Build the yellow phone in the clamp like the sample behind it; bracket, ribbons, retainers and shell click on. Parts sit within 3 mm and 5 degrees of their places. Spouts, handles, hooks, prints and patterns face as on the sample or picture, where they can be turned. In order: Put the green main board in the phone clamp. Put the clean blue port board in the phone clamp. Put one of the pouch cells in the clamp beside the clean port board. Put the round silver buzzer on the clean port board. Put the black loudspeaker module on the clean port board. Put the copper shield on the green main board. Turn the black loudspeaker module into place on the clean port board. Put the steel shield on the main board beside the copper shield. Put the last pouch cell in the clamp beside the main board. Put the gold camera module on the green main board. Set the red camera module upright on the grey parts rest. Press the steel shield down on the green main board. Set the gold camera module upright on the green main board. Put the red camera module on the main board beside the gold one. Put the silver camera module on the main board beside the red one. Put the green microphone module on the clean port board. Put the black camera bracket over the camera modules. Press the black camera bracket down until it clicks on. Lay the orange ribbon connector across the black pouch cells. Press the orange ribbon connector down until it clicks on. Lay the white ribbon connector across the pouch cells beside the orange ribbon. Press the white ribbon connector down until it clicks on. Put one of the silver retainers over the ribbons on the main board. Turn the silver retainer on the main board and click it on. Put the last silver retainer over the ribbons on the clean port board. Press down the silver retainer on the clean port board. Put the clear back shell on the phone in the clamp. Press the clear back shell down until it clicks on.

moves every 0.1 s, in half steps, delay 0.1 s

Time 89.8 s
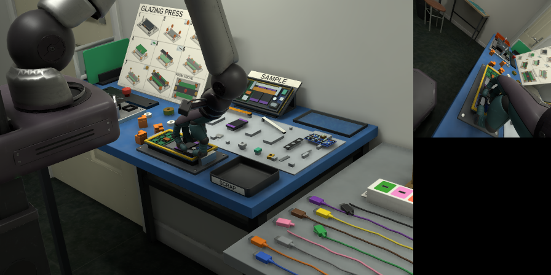C524 R483647551494600500430495571013t517528607i518566608m507545563r490543556l478542551e487512536

R497504497
R495502496
R492502497
R491502501
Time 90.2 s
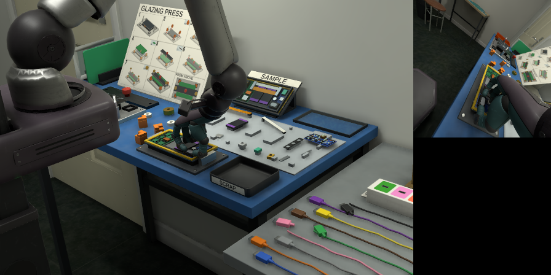C524 R482648551494600500430496571013t517528606i518566608m507545563r490543556l478542551e487512537

R495502502
R497502503
Rt501504498i500495498
R498502499
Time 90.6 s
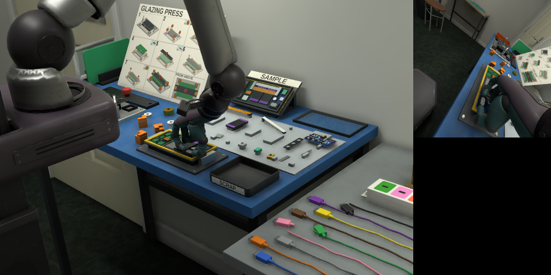C524 R482648551494600500430496571013t517528606i518566608m507545563r490543556l478542551e487512537

hold
hold
R498500499
hold
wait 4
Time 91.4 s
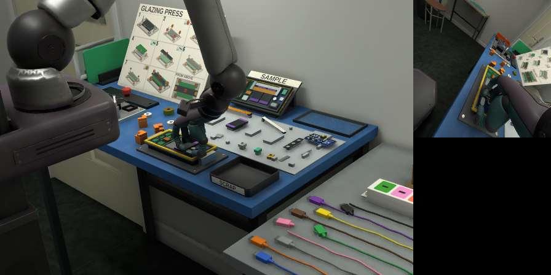C524 R482648551494600500430496571013t517528606i517566608m507545563r490543556l478542551e487512537

hold
hold
R499500497t501503499i501496499
Rt500501500i500499500
Rt500499500i500501500
Rt499496501i499503500
Rt500497500
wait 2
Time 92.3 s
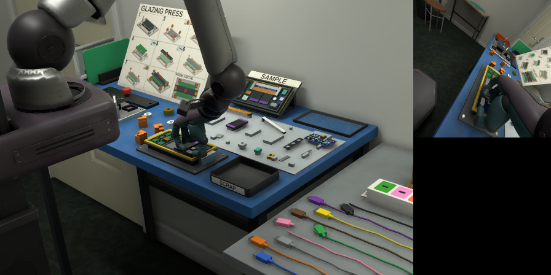C524 R482648551494600500430496571015t517525606i517566608m507545563r490543556l478542551e487512537

Rt500499500i500503500
Rt500498500i499504500
R498498499i499504501
R498494499i499504502
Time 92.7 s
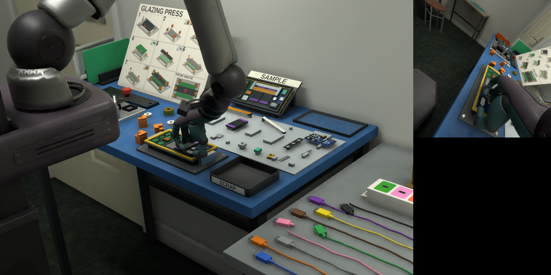C524 R482648551494600500430496571016t517525606i517567607m507545563r490543556l478542551e487512537

R497488501t500499501i499505502
R497484501t500501500
R497486501
hold
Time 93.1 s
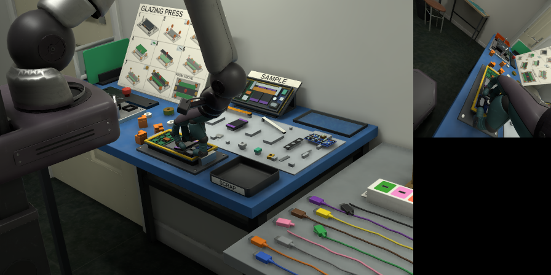C524 R482646551494600500430496571018t517523607i517568608m507545563r490543556l478542551e486511536

R498496499i499505501
hold
hold
Ri499504502
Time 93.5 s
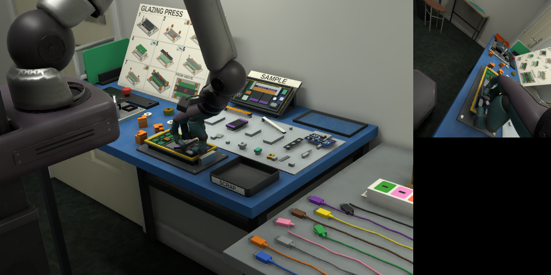C524 R482645551494600501430495571018t517525606i517569608m507545563r490543556l478542551e486510536

R499498502t501503500i500500501m499499512r500497510l501497509
R501492509500498500500t500502500i500498500m500499511l501497508
R508488520499496497500t500505499i501495498m500499506r500498506l500499505
R518484538499494497500t500507498i501492497m500500497r500501498l500501498
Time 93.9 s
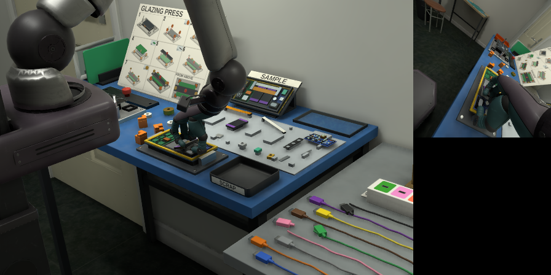C524 R482645551494600501430495571015t517526606i517568608m506543571r490540563l479539557e486510536

R530486559497490497500t500507498m500500497r500500497
R542490585497488497500t501506499i501495499m500500497r500500497
R551498603498484495500t500496502i499503502m500500505r500499504l500499504
R557508616498482495500t500495502r500499503
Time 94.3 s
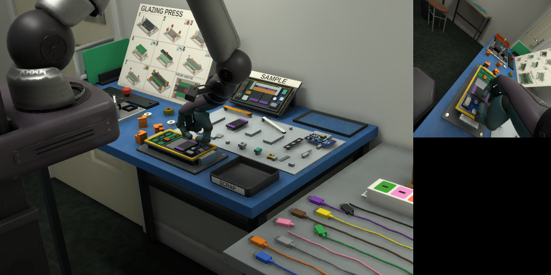C524 R486643559495600499427497568004t517534604i518560605m506543569r490541561l479540555e482510541

R556518617498482495500i499504502r500499503
R548532604498484495500r500500502
R538540584499486496500
R526542554
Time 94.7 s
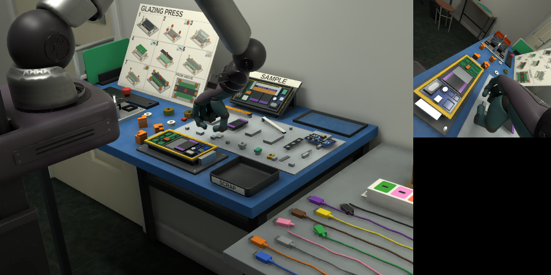C524 R495645578498600497420500560010t517529606i518565608m506543574r490540565l478539560e480518550

R515536531501494498500
R506524513
R503512503
hold
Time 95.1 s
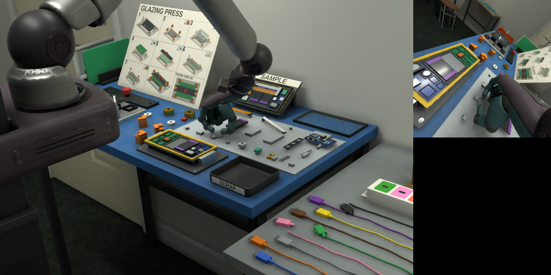C524 R499652585499600496418501557011t517529606i518565608m506543574r490540566l478539560e481526554

hold
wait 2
R501504498
R501510498500498500500
R501510498
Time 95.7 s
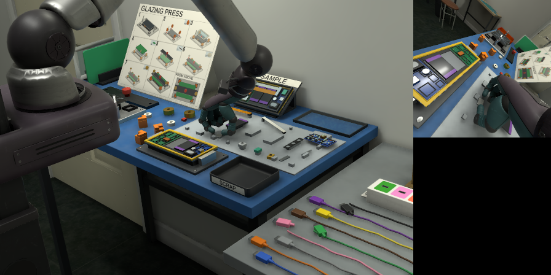C524 R499652586499600496418501557011t517529606i518565608m506543574r490540566l478539560e481526555

hold
hold
hold
Rt500505500i500495500
hold
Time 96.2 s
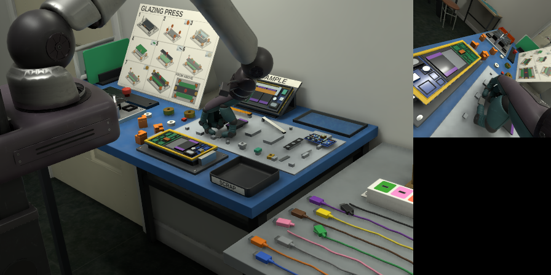C524 R499654586499600496417501556011t517529606i518565608m506543574r490540566l478539560e482528555

Ri501495500
Rt500502500i501495500
Rt500499499i500498499r500500499
Rt501502498i501496498m500500497r500500497l501500498
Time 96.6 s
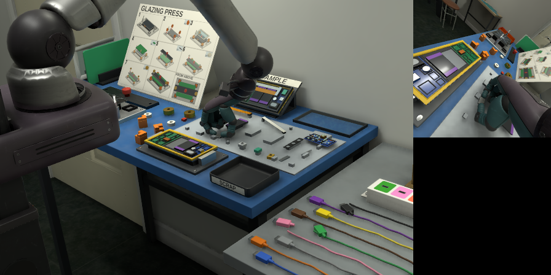C524 R499654586499600496417501556005t517532607i518561608m506543574r490540566l478539560e482528555

Rt501503497i501497497
Rt501506498i501496498m500500497r500500497l501501497
Rt500505498i500495498m500500497r500500497l501500497
R499492497m500500497r500500497
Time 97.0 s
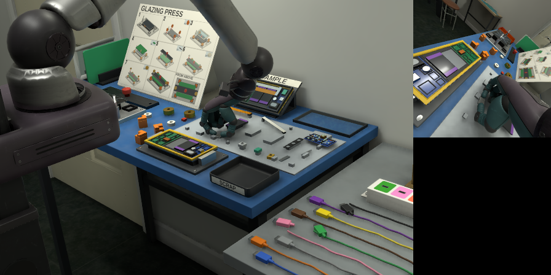C524 R499654586499600496417501556005t518532606i519561608m506543571r490540563l479539558e482528555

R497484497m500500497r500500497l500500498
R488470492500502500500m500500497r500500497l500500498e493472491
R473458486500504500500e484454486
R451450476500506500500m500500497r500501498l500501498e475436481
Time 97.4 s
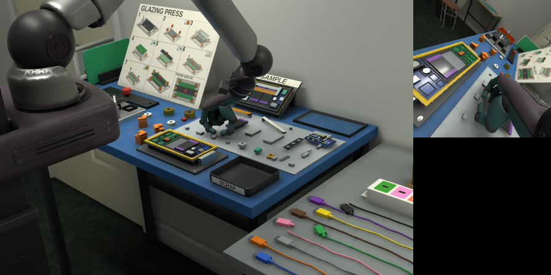C524 R499652585499600496417502556005t518532607i518560608m506543568r491540560l479539555e481526555

R429450466500510500500e468428478
R409458457500512500500e464426477
R397470451500514500500m500501498r499501499l500501498e466432475
R389482448500516500500e471444475
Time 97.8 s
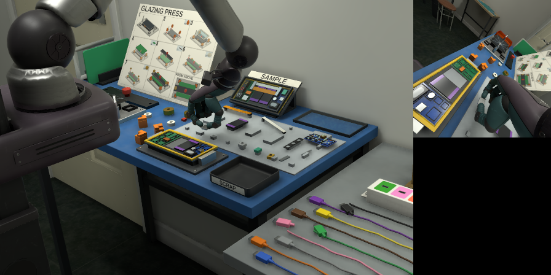C524 R489644581499600496420502560005t518532607i518560608m506543565r491540558l479540553e477515551

R389494448499516502500e481456476
R400504452497514501500m500501499r500501499l500501499
R417512458499512502500
R441520469500508500500
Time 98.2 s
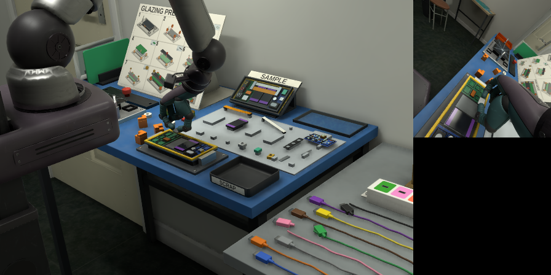C524 R472643573499600496426502567006t518532607i518560608m506545563r490541557l478541551e473507547

R461522480500506500500r500502499
R479516488
hold
hold
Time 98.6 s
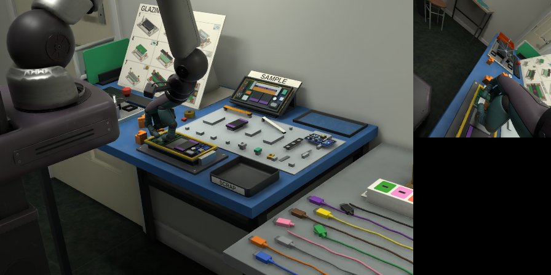C524 R464646569499600496428502570006t518532607i518560608m506545563r490543556l478542551e474507547

R499500497
hold
hold
R500500500499498502500
R500502500494496504500
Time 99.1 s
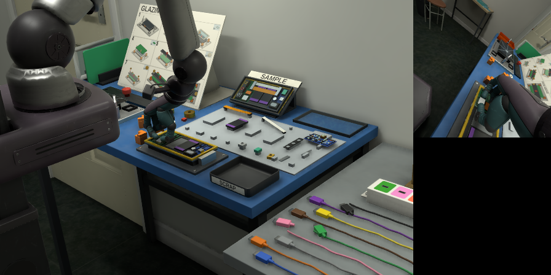C524 R463646569499600496428502570006t518532607i518560608m506545563r490543556l478542551e474508547

R500504500494494506500
R500506500494496504500
hold
R499504497
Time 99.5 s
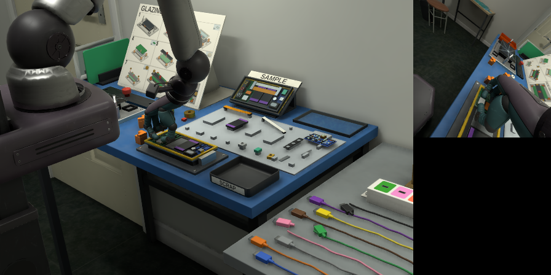C524 R463647570496600493427502568006t518532607i518560608m506545563r490543556l478542551e474509549

R499504497
R499506497
R501506498
R501498498
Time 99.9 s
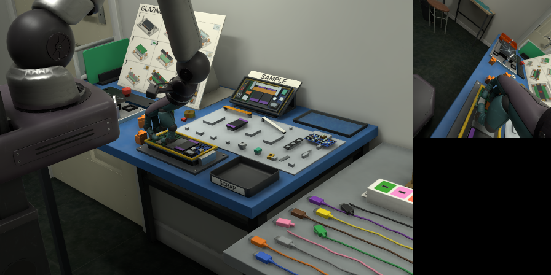C524 R463648569496600492427502568006t518532607i518560608m506545563r490543556l478542551e474510549

hold
hold
R499498497
hold
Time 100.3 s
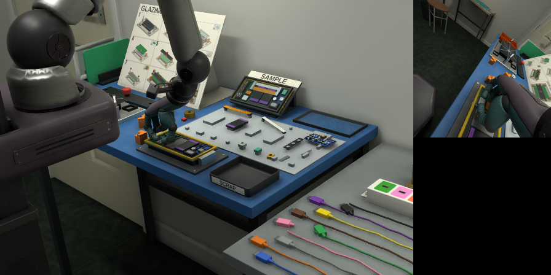C524 R463648569496600492427502568006t518532607i518560608m506545563r490543556l478542551e474510549

hold
R497498497
R496498494
R495500496
R494500500
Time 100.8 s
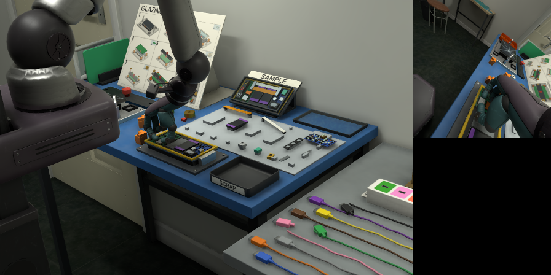C524 R463648569496600492427502568006t518532607i518560608m506545563r490544556l478542551e474510549

R496500501
R499498502
R500498500
R501498498
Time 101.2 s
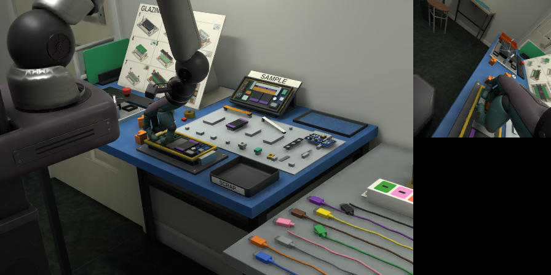C524 R463648569496600492427502568006t517532607i518560608m506545563r490543556l478542551e473510549

hold
hold
Rt500502499i501497499
Rt500499500i500499500
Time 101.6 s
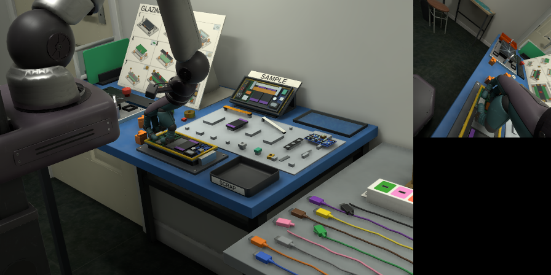C524 R463648570496600492427502568006t518532607i518560608m506545563r490543556l478542551e473510549

Rt500498500i500502500
Rt500495500i499505500
Rt499490500i498512500m500499503r500499502l500499501
Rt499492500m500499506r500496504l501497503
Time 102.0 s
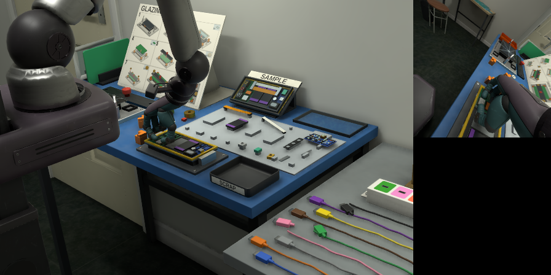C524 R463648570496600492427502568009t517530607i518562608m506545563r490543556l478542551e473509549

Rr500499505l500499504
Rm500500506r500497505l500499503
R503496499m500500506r500500506l500499506
R509490503i500500499
